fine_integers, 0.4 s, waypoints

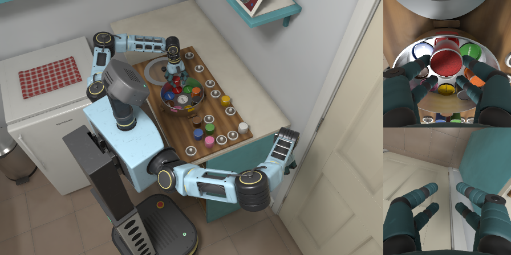R 482 -379 149, 10 0 -99, 0 100 0, 26, tips 19 -21 131, 19 21 131, -19 21 131, -19 -21 131. L 481 299 103, -2 -8 -100, 96 -27 0, 42, tips 19 28 131, 19 -30 132, -19 -23 130, -19 23 130. Base. Camera -180 -681 1337, 35 47 -81, 77 -64 -4
48181,-37853,14938,-60,30371,0,2637,1858,-2113,13086,1857,2144,13101,-1857,2144,13101,-1857,-2146,13102,48141,29922,10299,24583,18718,-1043,4174,1857,2787,13134,1857,-3007,13176,-1857,-2294,13018,-1857,2301,13028,0,0,0

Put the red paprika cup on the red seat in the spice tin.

48207,-37837,14933,-59,30377,19,2625,1858,-2122,13031,1857,2136,13048,-1857,2136,13048,-1857,-2138,13049,48108,29697,8092,24630,18732,-1015,2675,1857,2398,13078,1857,-2360,13091,-1857,-2284,13024,-1857,2290,13034,2,-20,1
